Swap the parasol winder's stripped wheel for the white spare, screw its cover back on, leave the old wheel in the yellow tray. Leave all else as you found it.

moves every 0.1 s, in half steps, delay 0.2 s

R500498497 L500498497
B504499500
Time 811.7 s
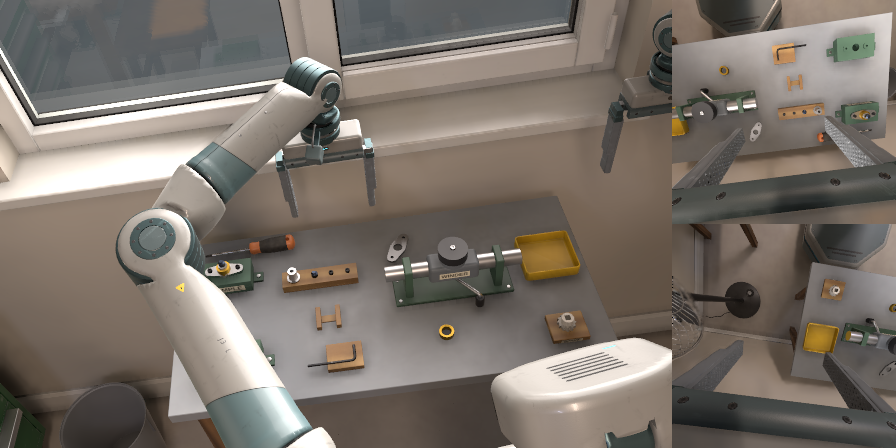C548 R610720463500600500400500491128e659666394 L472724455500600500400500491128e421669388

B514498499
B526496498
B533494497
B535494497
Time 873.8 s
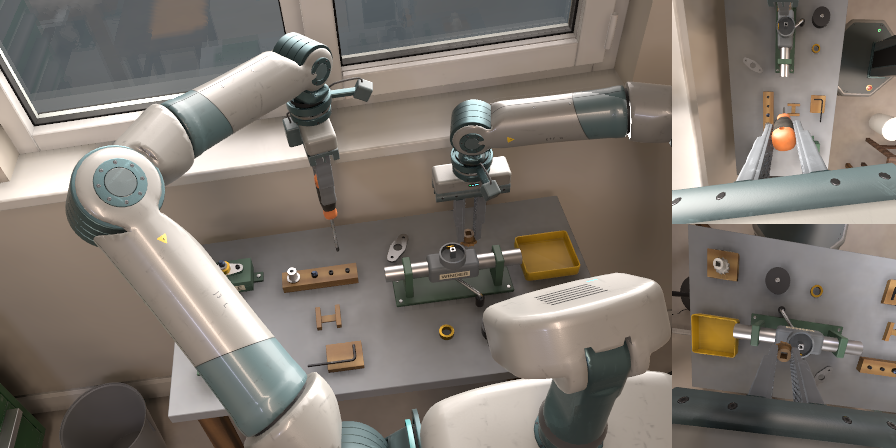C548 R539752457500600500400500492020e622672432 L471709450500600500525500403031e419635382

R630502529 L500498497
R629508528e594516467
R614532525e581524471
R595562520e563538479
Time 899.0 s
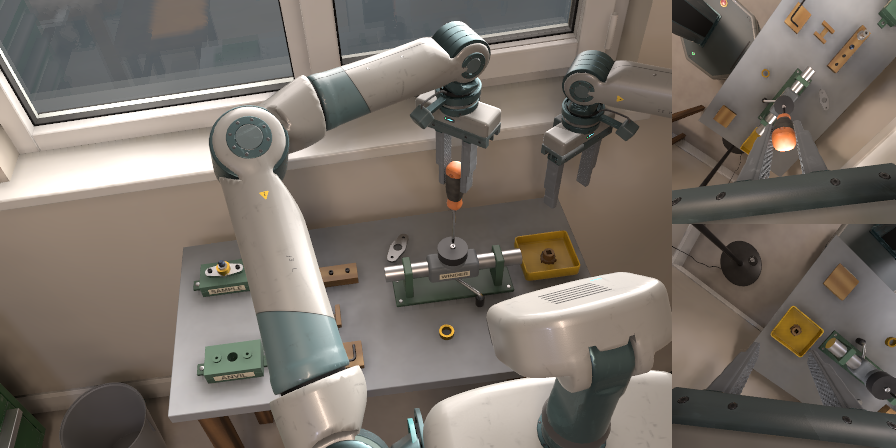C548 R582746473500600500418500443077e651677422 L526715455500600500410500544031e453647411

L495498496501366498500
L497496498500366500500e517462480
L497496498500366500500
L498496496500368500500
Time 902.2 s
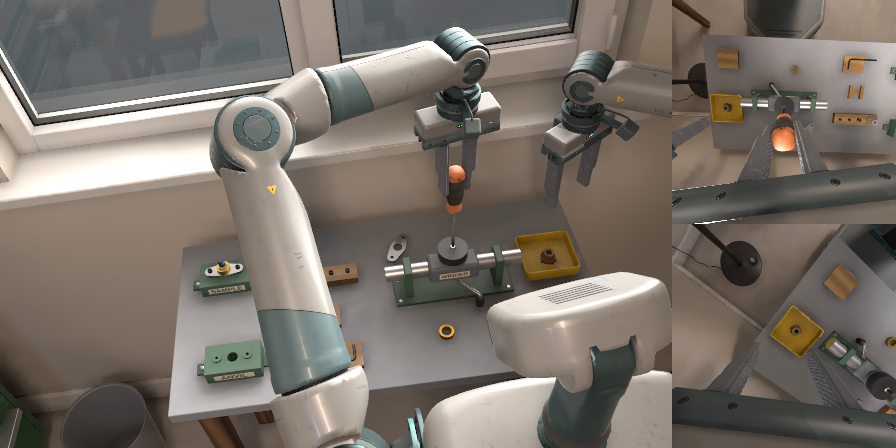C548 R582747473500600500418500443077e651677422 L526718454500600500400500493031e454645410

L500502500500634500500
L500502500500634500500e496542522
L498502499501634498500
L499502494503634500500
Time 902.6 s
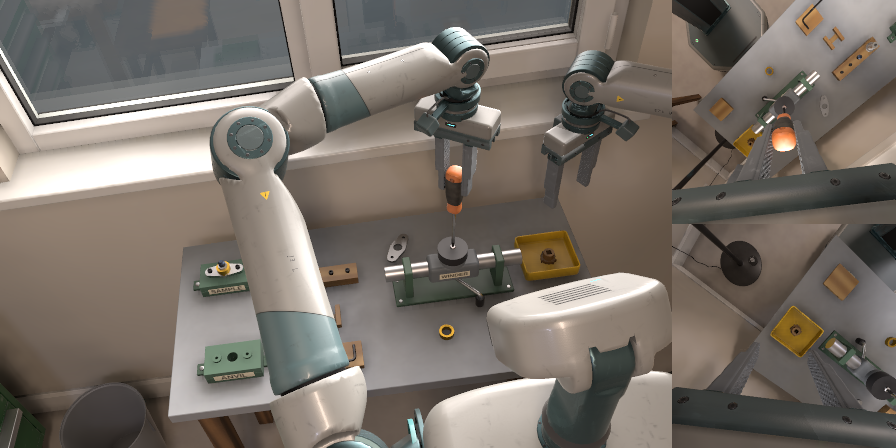C548 R582746473500600500418500443077e651677422 L527718455500600499425500566031e452651413

L501502496503634500500e495538516
L498502499501634498500
L496502499501636498500e496536515
L498502499501636498500
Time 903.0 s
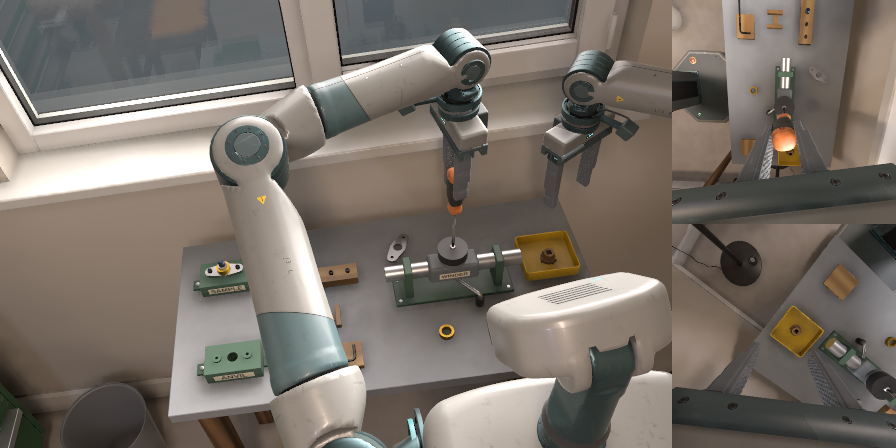C548 R582746473500600500418500443077e651677422 L527718454499600499493500600031e452657416

L498502499501634498500
L497502500501634498500e498534513
L497500500501634498500
L496500499502628497500
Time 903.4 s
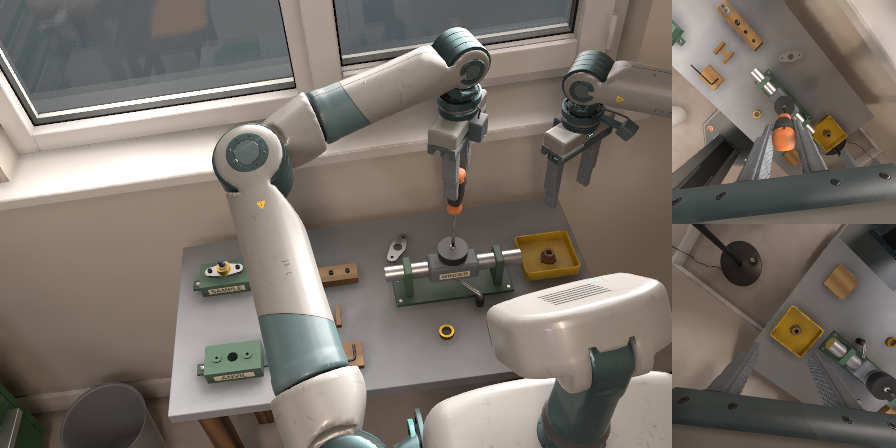C548 R582746473500600500418500443077e651677422 L527718454499600499566501575031e451663418

L496500499502592497500
L497500500
hold
hold
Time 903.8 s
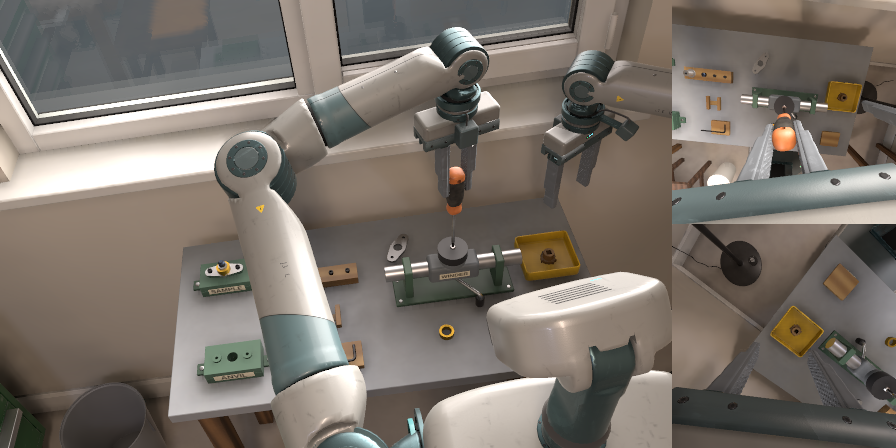C548 R582746473500600500418500443077e651677422 L526718454500600499596501527031e451667419

L501500498503502500500
hold
L500494500
L498484499e496490495
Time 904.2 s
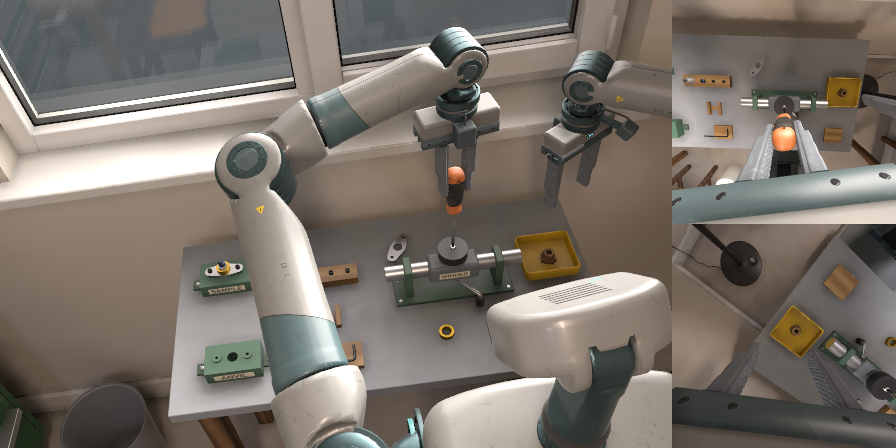C548 R582746473500600500418500443077e651677422 L526718454499600499597501525031e451667419

L498478496504476498500e498482493
L500482497503434500500e502474491
L498490496500398500500e503476492
L501496498500378500500e504474491
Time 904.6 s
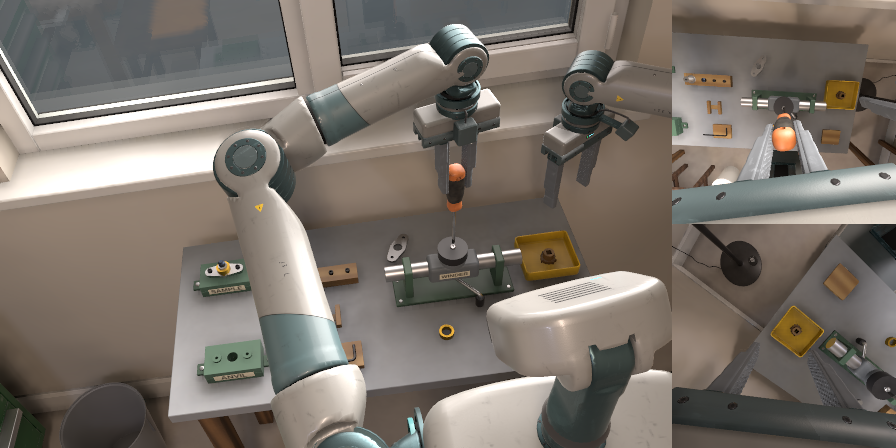C548 R582747473500600500418500443077e651677422 L526716454500600500595500532031e451665419

L500498500500370500500
L501498498500368500500
L500496500500366500500e506472489
L498496499500368500500
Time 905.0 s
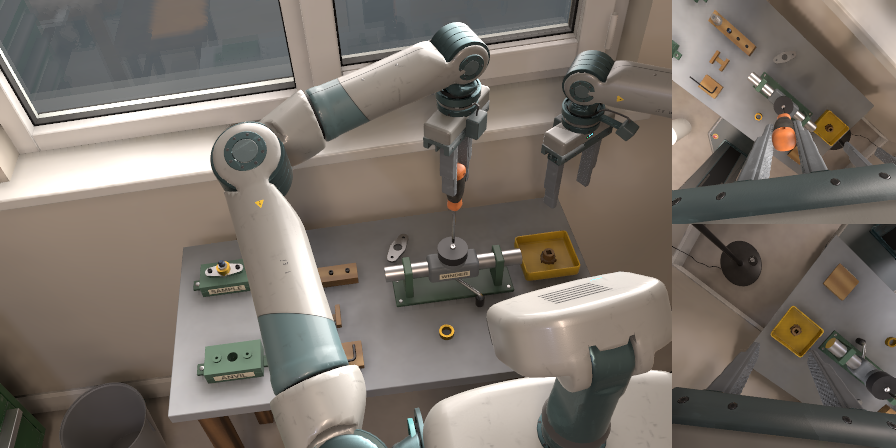C548 R582746473500600500418500443077e651677422 L526715454500600500551500586031e451660417

L498496499500368500500e505466486
L498498499500368500500
L497498500500366500500
L497498500500366500500e509468484
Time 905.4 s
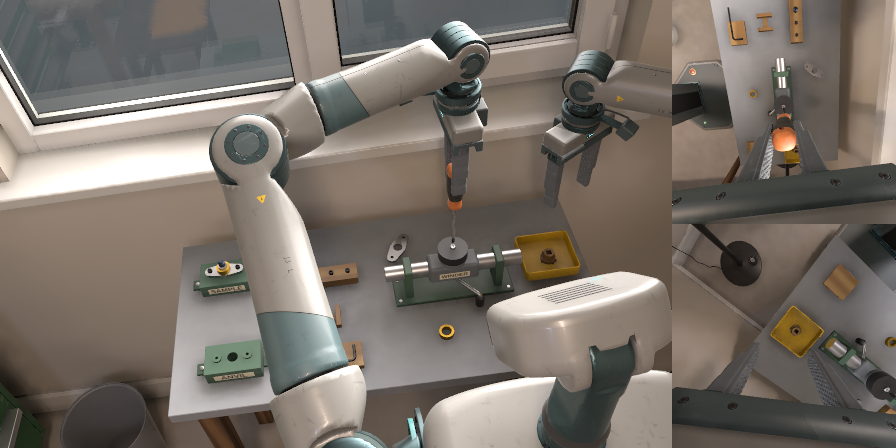C548 R582746473500600500418500443077e651677422 L527715455500600500467500594031e452653414

L497498500500366500500
L500496497502366501500
L500496497502368501500e513464482
L497496498500368500500
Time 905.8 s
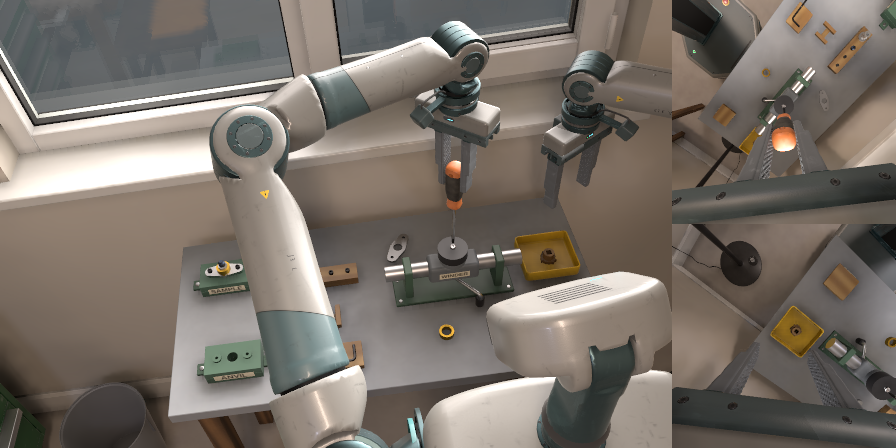C548 R582746473500600500418500443077e651677422 L526715455500600500409500543031e453648411

L495498496501368498500e514462481
L494498495501366498500
L494498495501366498500e521460478
L497498498500366500500e525460479
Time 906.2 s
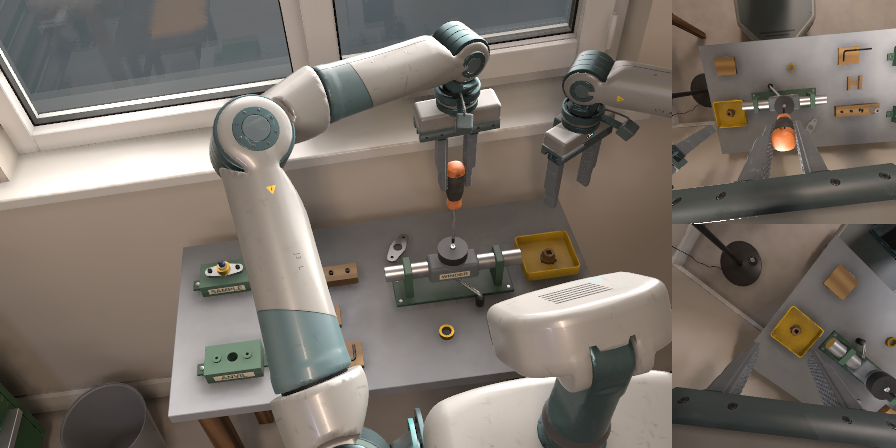C548 R582746473500600500418500443077e651677422 L526715455500600500406500466031e455640408

L498496499500368500500
L498496499500368500500
L497498498500368500500e532460474
L497498498500366500500
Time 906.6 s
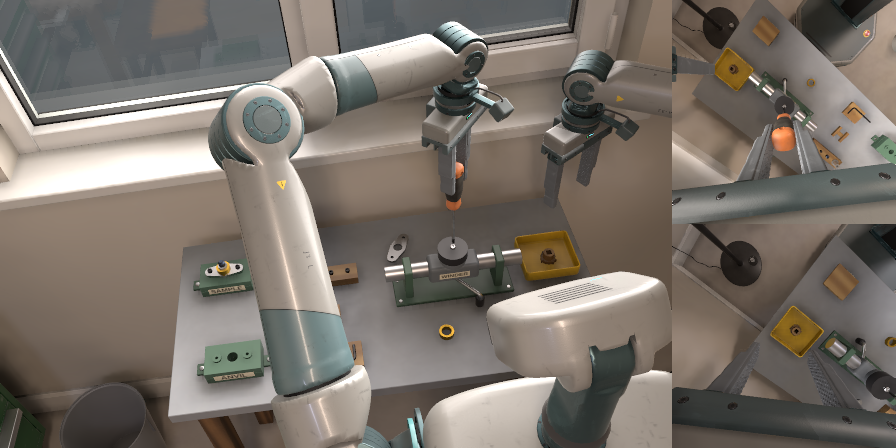C548 R582746473500600500418500443077e651677422 L526715455500600500457500410031e459633403

L499496494502390501500
L501496496502432501500
hold
hold
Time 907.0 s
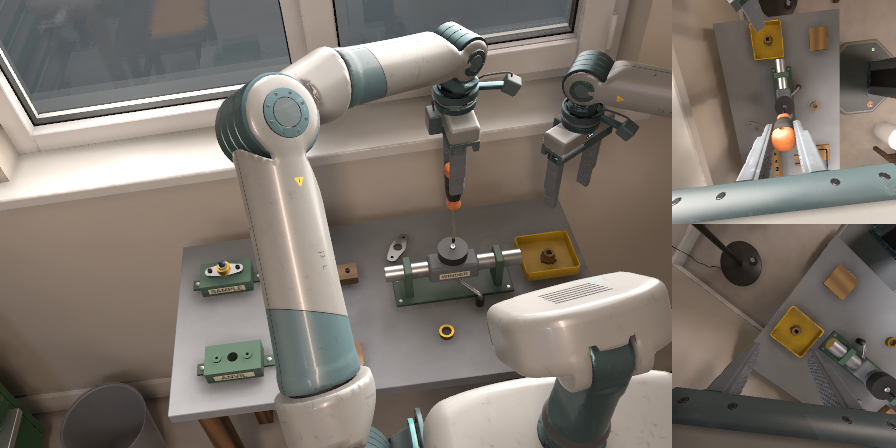C548 R582746473500600500418500443077e651677422 L526715455500600500521500402031e464627399

L495498496501498498500
L494498495
hold
L498498496500500500500
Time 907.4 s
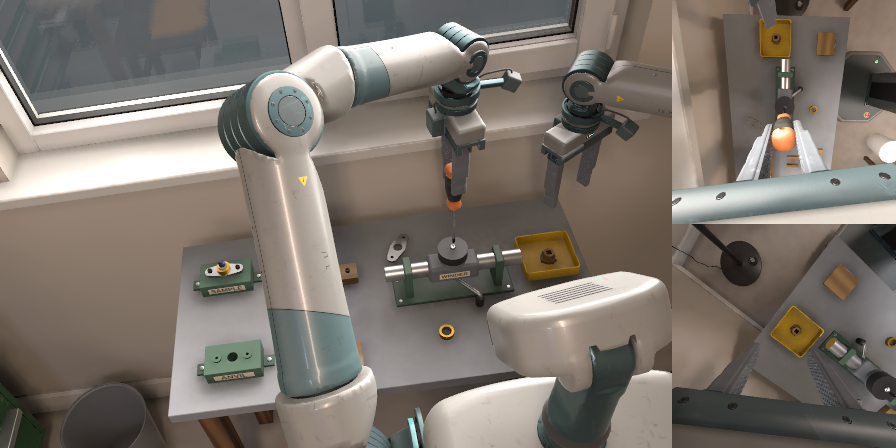C548 R582746473500600500418500443077e651677423 L526715455500600500525500403031e464626398

hold
L498502496
L495508494
L494514495
